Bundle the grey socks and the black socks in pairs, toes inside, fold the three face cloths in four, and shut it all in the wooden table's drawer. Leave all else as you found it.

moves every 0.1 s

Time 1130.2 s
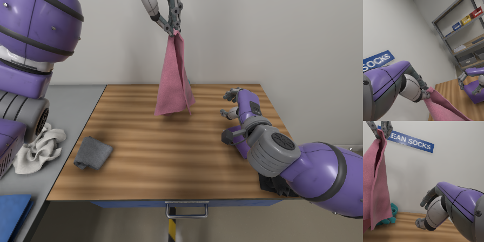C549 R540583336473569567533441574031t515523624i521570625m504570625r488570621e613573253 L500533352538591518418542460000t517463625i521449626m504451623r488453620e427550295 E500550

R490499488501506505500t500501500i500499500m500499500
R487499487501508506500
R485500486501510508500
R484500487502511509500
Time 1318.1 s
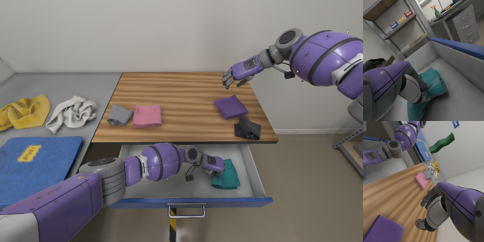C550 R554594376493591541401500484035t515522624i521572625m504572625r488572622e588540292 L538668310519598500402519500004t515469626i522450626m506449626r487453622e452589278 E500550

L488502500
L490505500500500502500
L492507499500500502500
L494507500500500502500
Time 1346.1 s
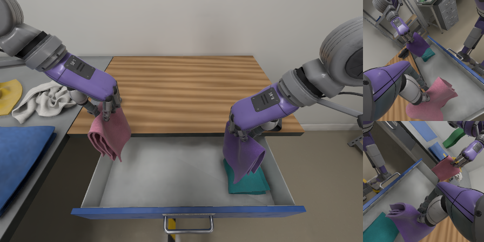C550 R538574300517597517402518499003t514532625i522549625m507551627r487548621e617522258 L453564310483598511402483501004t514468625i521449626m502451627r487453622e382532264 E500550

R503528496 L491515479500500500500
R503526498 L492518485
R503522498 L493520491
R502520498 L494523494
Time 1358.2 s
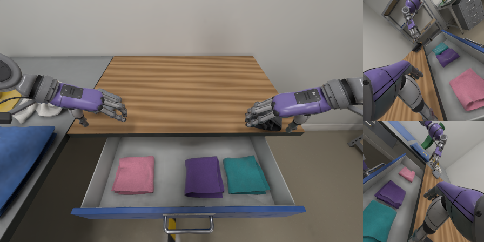C550 R565581316493598519402490516096t516488623i521606624m504606625r488607622e623529240 L440582325507598519401510488096t515512623i521396625m504394625r487394622e377538252 E500550

R524494515503502500500 L479493526503499499500
R524494516503502501500 L477494528503499499500
R523495516502502501500 L477495529503499499500
R521496516502502501500e500496506 L478496529502499499500
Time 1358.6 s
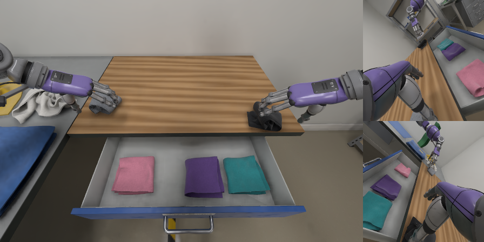C550 R576578323492597523403488519096t516488623i521606624m504606625r488607622e623529240 L431580337509597523402513487096t515512623i521396625m504394625r487394622e379539257 E500550

R518497514502501500500 L480496526502499500500
R514497512502501500500 L484497520502499500500
R510499508 L488498515502499500500
R505500504 L494500508501499500500
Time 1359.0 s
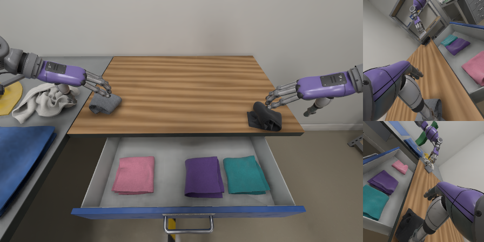C550 R582575331491596525403487518096t516488623i521606624m504606625r488607622e624526246 L424577346510596526402514484096t515512623i521396625m504394625r487394622e384539262 E500550

R502500501
hold
hold
hold
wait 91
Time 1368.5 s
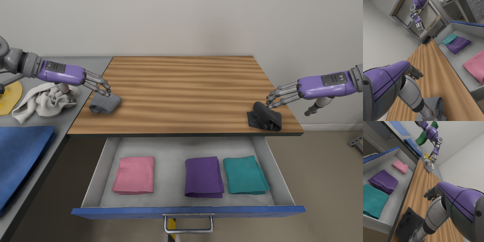C550 R582575331492596526402487518096t516488623i521606624m504606625r488607622e624526246 L423577347509596526402514484096t515512623i521396625m504394625r487394622e384539262 E500550

R500501502 L499501504500502501500
R500503504498500499500 L499502508500504502500e506498512
R500505507497501499500 L498505511500505502500
R501507508496501498500 L496506514500507503500
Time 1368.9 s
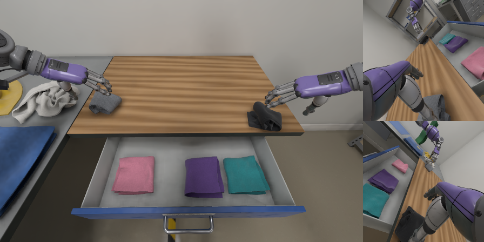C550 R582577333493597523402488519096t516488623i521606624m504606625r488607622e624527248 L422578351509596526401512490096t515512623i521396625m504394625r487394622e386539266 E500550

R501510509495500498500 L496509516499509504500
R501511510495500498500 L497510517500509504500
R501513510495500498500 L498512515500509504500
R501514509495500498500 L498513514500508504500
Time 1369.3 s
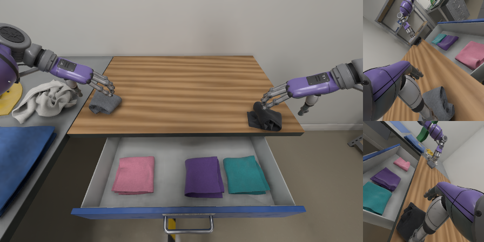C550 R583582336496599515402493519096t516488623i521606624m504606625r488607622e621528256 L421583357507597524400506504096t515512623i521396625m504394625r487394622e394540277 E500550

R501516510496500498500 L498515513500507504500
R501517511496500498500 L499516512500507504500
R501519509496500499500 L499517510500507503500
R500520506496500499500 L499518508501506503500
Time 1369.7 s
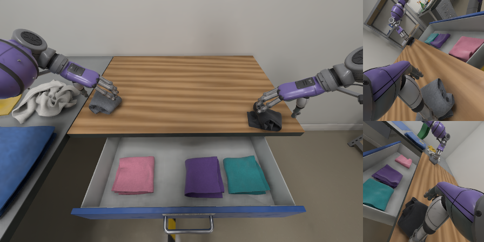C550 R583590340498600508402496520096t516488623i521606624m504606625r488607622e618530263 L420590362505597524401502515096t515512623i521396625m504394625r487394622e404540286 E500550

R500519504 L500519505
R500519502 L500519503500501501500
R500518500 L500518502
R500516500 L500516501500500501500
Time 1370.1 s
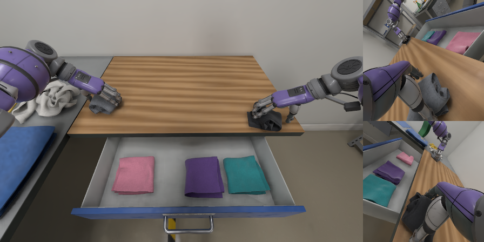C550 R584598341498600507402497520096t516488623i521606624m504606625r488607622e616533266 L420598364504597524401500517096t515512623i521396625m504394625r487394622e410542290 E500550

R500512500e499501501 L500512501
R500509500 L500509500
L500505500
hold
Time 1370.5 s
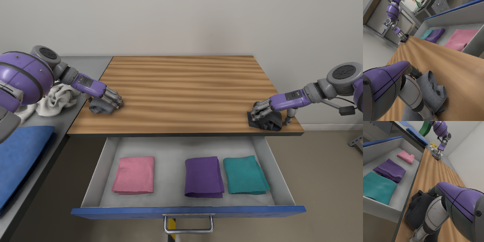C550 R584603338498600507402497522096t516488623i521606624m504606625r488607622e614536263 L421603364504597524402500519096t515512623i521396625m504394625r487394622e410546291 E500550

R500500500
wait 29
Rt499507502i500498501m500498500r500498500 Lt500493502i500502501m500502500r500502500
Rt499513501i500493501m500492500r500492500 Lt500487502i500507501m500508500r500507500
Rt500516501i500489501m500488500r500488500 Lt500484501i500511500m500512500r500511499
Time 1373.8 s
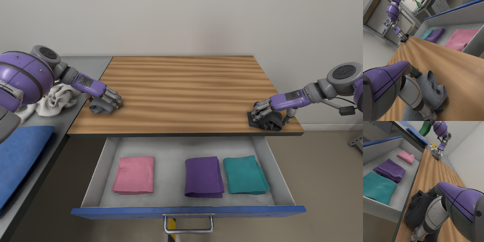C550 R584603338498600507402497522087t515498625i521600625m504601625r488601622e614536263 L421603364504597524402500519087t515503625i521402626m504399625r487399622e410546291 E500550

Rt500512500i500487500m500488500r500489500 Li500511500m500512500r500510499
Rt500511500i500489500m500488500r500489500 Lt500491500i500509500m500512500r500511500
Rt500513500i500488500m500488500r500488500 Lt500489500i500511500m500512500r500513500
R500499500t500511500i500488500m500488500r500488500 Lt500487500i500510500m500512500r500512500
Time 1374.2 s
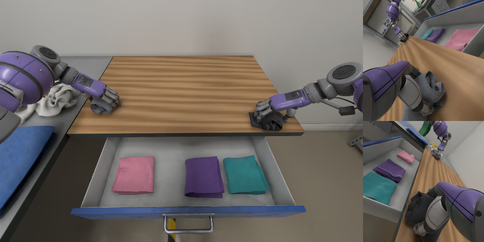C550 R584603338498600507402497522056t515513625i521584625m504585626r488586622e614536263 L421603364504597524402500519059t515490625i521416626m504415625r487415622e410546291 E500550

Rt500504500i500489500m500488500r500488500 L500499500i500510500m500511500r500512500
Rt500502500i500495500m500495500r500495500 Lt500498500i500501500m500501500r500505500
Rt500502500i500497500m500496500r500496500 Lt501489498i500506499m500503499r500505500
Rt500503500i500498500 Lt501480496i500511498m500506498r500504500
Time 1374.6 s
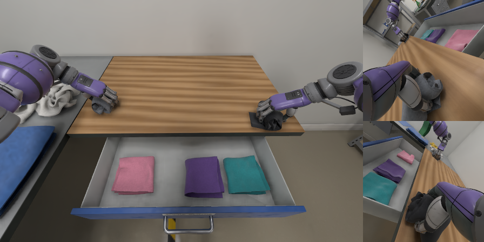C550 R584603338498600507402497522045t515516625i521577625m504577626r488578622e614536263 L421603364504597524402500519042t516480624i521424625m504422625r487423622e410545291 E500550

Rt500506499i500495499m500497499r500493500 Lt501479496i500513498m500508499r500505500
Rt501514498i500491499m500494499r500492500 Lm500507499r500506500
Rt501515497i500490499m500494499 Lt500497500m500505500r500507500
Rt500509498i500494499r500495500 Lt500502501i500502500r500506500
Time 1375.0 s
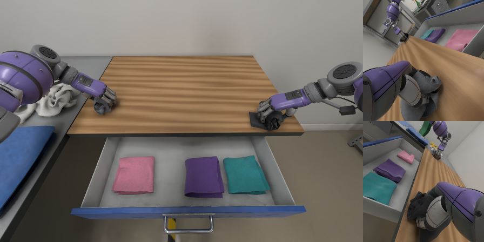C550 R584603338498600507402497522026t516528623i521568625m504571625r488570622e614536263 L421603364504597524402500519021t516467622i521432624m504430624r487431622e410545291 E500550

Rt500502500m500496500r500495500 Lt500504502i500501501m500502501r500505500
Rt500499501i500499500r500495500 Lt500503501r500504500
Rt500498501 Lt499502501
Rr500497499 Lm500502500r500503500
Rt500499500r500497499 Lt499501500
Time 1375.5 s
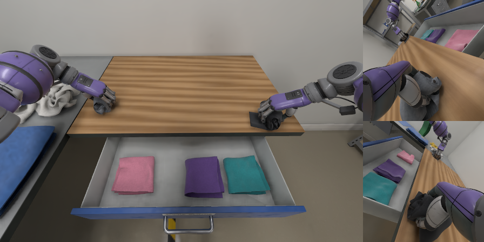C550 R584603338498600507402497522027t516525624i521567625m504568625r488564622e614536263 L421603364504597524402500519024t515472624i521433625m504432625r487436622e410545291 E500550

Lt500501500r500502500
Rt500499500r500498500
hold
hold
hold
Ri500500501 Lt500501500
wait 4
Li500499500
hold
hold
L500499500
R500497500 L500496500
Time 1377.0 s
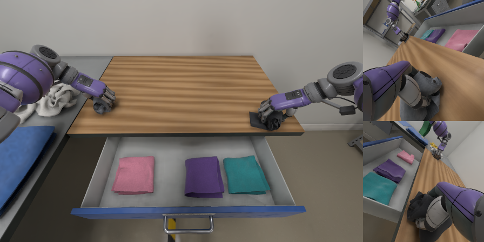C550 R584603338498600507402497522029t516523624i521568626m504568625r487563622e614536263 L421603364504597524402500519027t516474624i521432625m504432625r487436622e410545291 E500550

R500493500 L500493500
R500488500 L500489499
R499484500 L500485499
R498481500 L500482498
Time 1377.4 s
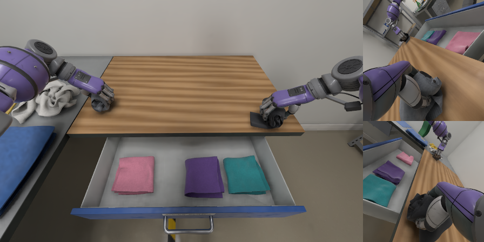C550 R584598338499600507402497521029t516523624i521568626m504568625r487563622e615534262 L421598364504597524402500518027t516474624i521432625m504432625r487436622e408544290 E500550

R498481500 L501481497e490492494
R498481500 L501481496500498500500e486491492
R498481499 L502481495
R497482498 L503483493500498499500
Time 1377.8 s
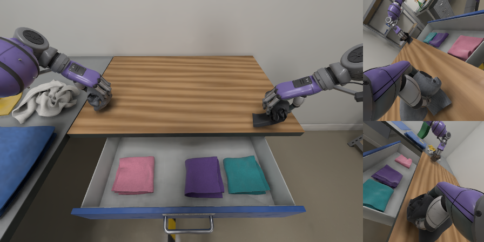C550 R582588341498600507402497520029t516523624i521568626m504568625r487563622e617529265 L421588362503597524401499515027t516474624i521432625m504432625r487436622e403539286 E500550

R497482497 L505483492500497499500
R496482497 L506483491500497500500
R496482496 L507482490500498500500
R496484495 L507484490500498499500
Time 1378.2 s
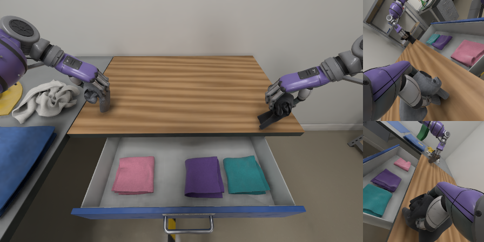C550 R581580339498600507402497520029t516523624i521568626m504568625r487563622e618527263 L423580358502597524401499511027t516474624i521432625m504432625r487436622e397538280 E500550

R496487496 L507487491500498499500
R497490497 L506490493
R498493497 L504492495499499500500
R499496498 L502496497
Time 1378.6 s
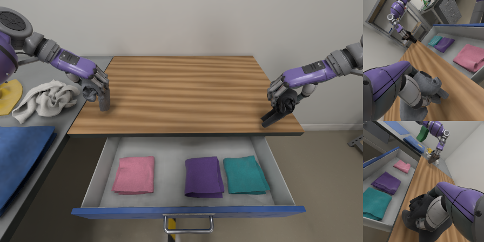C550 R579576338498600507402497520029t516523624i521568626m504568625r487563622e619526261 L426575355502597524400500508027t516474624i521432625m504432625r487436622e394537277 E500550

L501499499
hold
hold
hold
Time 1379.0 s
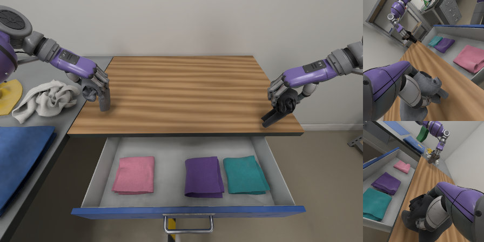C550 R579575338498600507402497520029t516523624i521568626m504568625r487563622e619526261 L426575354502597524400500508027t516474624i521432625m504432625r487436622e394537277 E500550

hold
hold
hold
hold
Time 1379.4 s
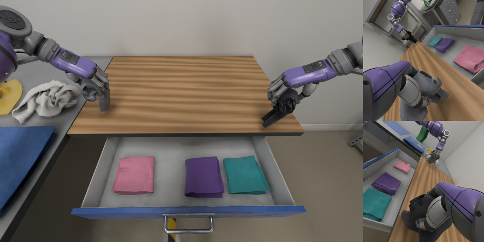C550 R579575338498600507402497520029t516523624i521568626m504568625r487563622e619526261 L426575354502597524400500508027t516474624i521432625m504432625r487436622e394537277 E500550

hold
hold
R496500497 L499500499
R492499494 L499499498
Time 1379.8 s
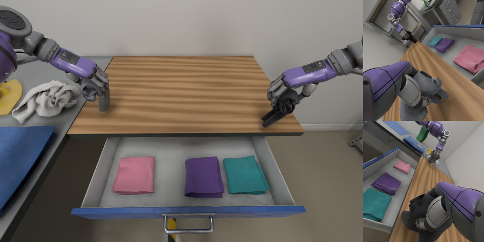C550 R579575337498600507402497520029t516523624i521568626m504568625r487563622e619526261 L426575354502597524400500508027t516474624i521432625m504432625r487436622e393537277 E500550

R487498491e503495494 L498499497500499500500
R483498488501499500500 L498499496
R481498486 L498499495500499500500
R479498484500498500500 L498498495
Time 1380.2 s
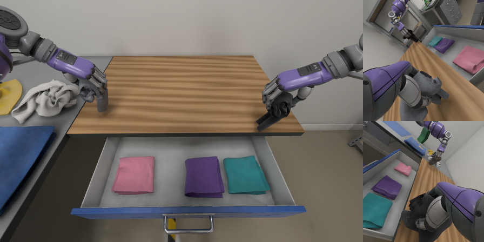C550 R572576329499600508402497521029t516523624i521568626m504568625r487563622e619526254 L426577353502597524400500509027t516474624i521432625m504432625r487436622e391539276 E500550

R477499484 L498499494499499500500
R476499485500499500500 L497499494
R477500486500499500500 L498499494500499500500
R477500487501498501500 L499499494500499500500
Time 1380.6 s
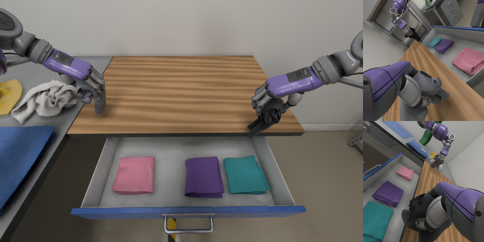C550 R562576323499600508402498519029t516523624i521568626m504568625r487563622e619527252 L425576350502597523400500508027t516474624i521432625m504432625r487436622e389539274 E500550

R476500488 L499499494499499500500
R476500488500499500500 L499499494
R476500489500499500500 L500499493
R476501490500498500500 L500499492
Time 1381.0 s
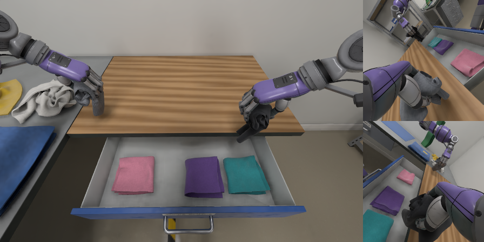C550 R551576318499600509401497517029t516523624i521568626m504568625r487563622e619527253 L424576348501597522400500507027t516474624i521432625m504432625r487436622e387538271 E500550

R475502490e496496509 L500499491499499500500
R474502489500499501500 L500499491
R474502490501499501500 L500499491
R474503490 L501499491e495496493
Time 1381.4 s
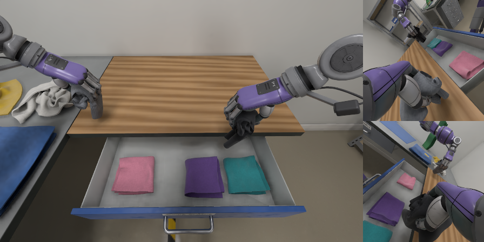C550 R540577314498600509401497515029t516523624i521568626m504568625r487563622e617526257 L424575344501598522400500506027t516474624i521432625m504432625r487436622e385538268 E500550

R473504491500499500500 L501499491499499500500e494495490
R474504491500499500500 L501499490
R473505491500498500500 L501499490
R474505492 L501499491
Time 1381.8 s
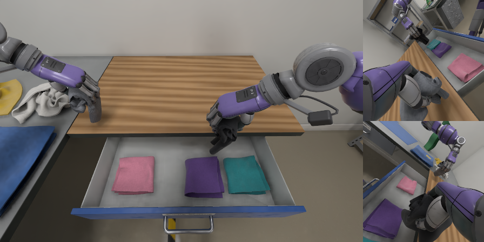C550 R528579310498600509401497513029t516523624i521568626m504568625r487563622e614526264 L425575339501598521400500505027t516474624i521432625m504432625r487436622e382537264 E500550

R474506493 L501499492499499499500
R473506493501499500500 L501499492
R474506493e488498517 L501500493499500500500
R475506494500499501500 L501500494
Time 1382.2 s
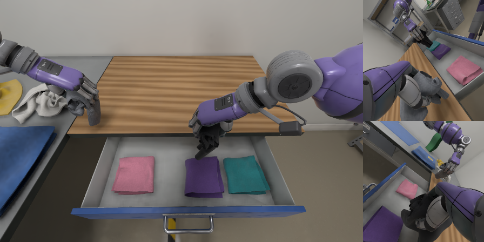C550 R516582307498599510401497512029t516523624i521568626m504568625r487563622e608526272 L425575336501598520400500504027t516474624i521432625m504432625r487436622e381536261 E500550

R476507495500498501500 L501500496499499500500
R476508496 L500500497
R477508497501499500500
R476509497
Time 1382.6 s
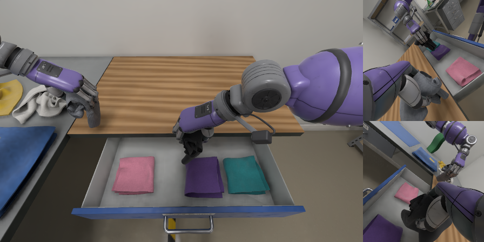C550 R506583307498599510400497508029t516523624i521568626m504568625r487563622e602526283 L425573334500598519400500501027t516474624i521432625m504432625r487436622e382534259 E500550

R476511497501499500500e479503518
R475513498
R475515499501499500500
R476517498
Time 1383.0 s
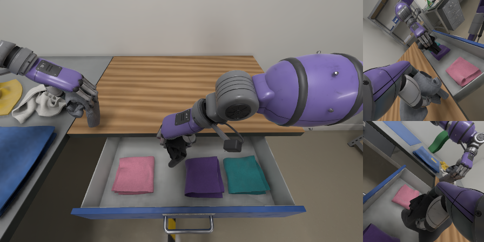C550 R495591305498599511400497508029t516523624i521568626m504568625r487563622e592530288 L425575334501598519400500503027t516474624i521432625m504432625r487436622e380536260 E500550

R477519498501499500500
R479520498502499500500
R482521499
R485521499501499501500
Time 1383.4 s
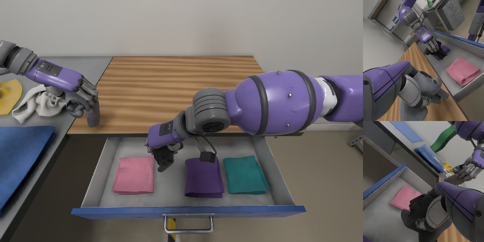C550 R486599304498599513400497507029t516523624i521568626m504568625r487563622e583537293 L425575334501598519400500503027t516474624i521432625m504432625r487436622e380536260 E500550

R489522500
R493523500
R496525499501500500500e493514500
R497527500
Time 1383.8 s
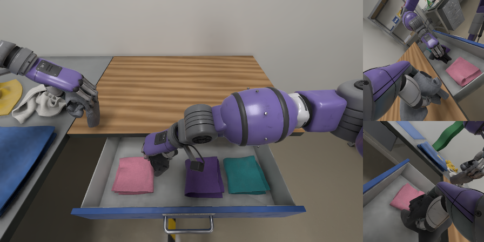C550 R482610304498599513400497506029t516523624i521568626m504568625r487563622e579544293 L425575334501598519400500503027t516474624i521432625m504432625r487436622e380536260 E500550

R498527500
R500527500
R505527500
R510525501
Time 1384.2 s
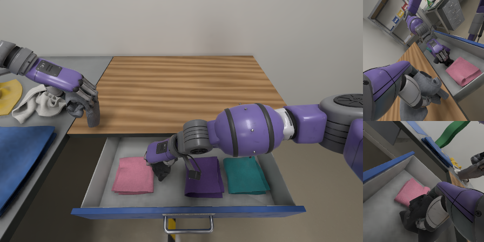C550 R482622304498599514400497506029t516523624i521568626m504568625r487563622e578551292 L425575334501598519400500503027t516474624i521432625m504432625r487436622e380536260 E500550

R513524503502500500500
R514524504504499500500
R512522507505499500500
R510520512505499500500
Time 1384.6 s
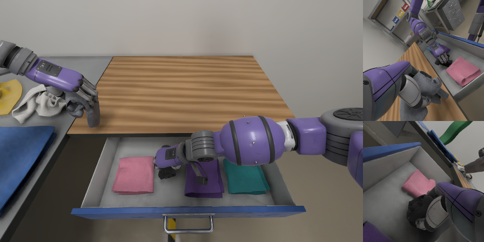C550 R488632307498598518400497505029t516523624i521568626m504568625r487563622e581556288 L425575334501598519400500503027t516474624i521432625m504432625r487436622e380536260 E500550

R506516516
R503511517
R501508515
R501505512
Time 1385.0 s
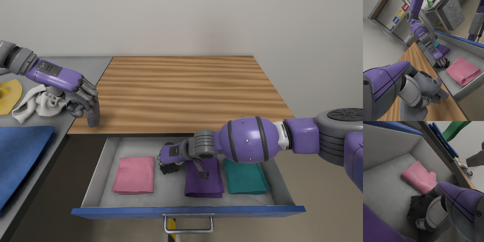C550 R490637313498598521400497505029t516523624i521568626m504568625r487563622e579556289 L425575334501598519400500503027t516474624i521432625m504432625r487436622e380536260 E500550

R500502507
Re497496503
hold
hold
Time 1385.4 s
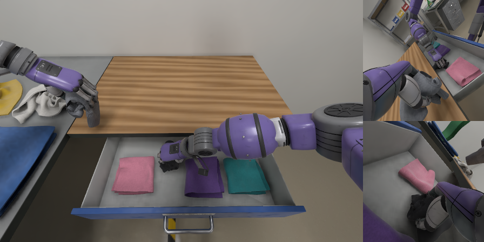C550 R490636316497598521400496502029t516523624i521568626m504568625r487563622e578553293 L425573334500598519400500501027t516474624i521432625m504432625r487436622e382534259 E500550

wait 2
R500501500t499498501i500502500m500503501r500502501
R500502500t499487502i500514501m500514502r500515502
Rt499477501i500526501m500520502r500530501
R499502500t500476499i500526499m500522500
